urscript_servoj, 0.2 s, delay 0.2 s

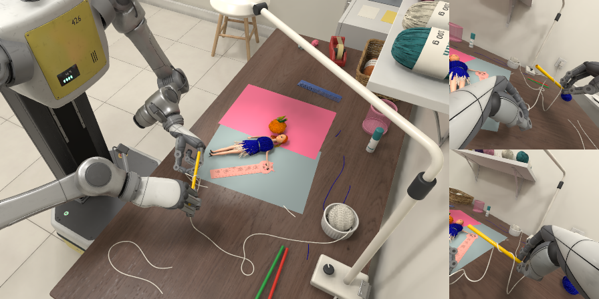R joints 46 72 -63 128 21 -40 82, 620 -186 127, 24 34 -91, 92 23 33, 3, tips 17 41 134, 25 60 135, 6 61 135, -11 56 132. L joints 18 16 -55 122 -16 -64 112, 535 -78 64, 29 -81 -50, -94 -34 0, 0, tips 19 -46 121, 20 -56 122, 7 -48 68, -11 -47 60. Torso joints 607. Camera 904 -530 833, -31 58 -76, 88 48 0
servoj([0.8052, 1.2588, -1.0918, 2.2322, 0.3692, -0.7031, 1.4307]) # right
rq_move(247) # right
set_thumb([0.017, 0.041, 0.134]) # right
set_index([0.025, 0.060, 0.135]) # right
set_middle([0.006, 0.061, 0.135]) # right
set_ring([-0.011, 0.056, 0.132]) # right
servoj([0.3171, 0.2826, -0.9534, 2.1314, -0.2782, -1.1136, 1.9616]) # left
rq_move(255) # left
set_thumb([0.019, -0.046, 0.121]) # left
set_index([0.020, -0.056, 0.122]) # left
set_middle([0.007, -0.048, 0.068]) # left
set_ring([-0.011, -0.047, 0.060]) # left
set_torso([0.607])

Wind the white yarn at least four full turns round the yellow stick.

servoj([0.8066, 1.2578, -1.0926, 2.2308, 0.3706, -0.7031, 1.4300]) # right
rq_move(255) # right
set_thumb([0.012, 0.055, 0.129]) # right
set_index([0.024, 0.052, 0.132]) # right
set_middle([0.006, 0.055, 0.132]) # right
servoj([0.4385, 0.1810, -1.0987, 2.2113, -0.3482, -1.3791, 2.0434]) # left
set_thumb([0.022, -0.069, 0.109]) # left
set_index([0.025, -0.035, 0.108]) # left
set_ring([-0.011, -0.046, 0.060]) # left
